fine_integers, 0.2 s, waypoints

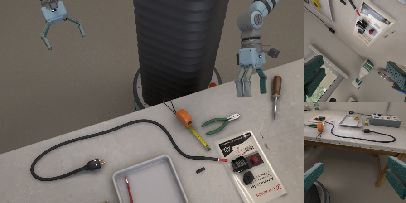R 383 -302 146, 55 70 -46, 80 -60 5, 120. L 347 389 211, 73 43 -53, -68 40 -61, 120. Camera 976 365 1196, -42 -23 -88, -44 90 -2
38334,-30248,14557,-21033,-10927,-13099,11995,34750,38939,21073,-13279,16761,-1638,11999

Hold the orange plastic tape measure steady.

38339,-30236,14571,-21021,-10927,-13100,11999,35741,38078,19662,-16661,14482,-2464,12000
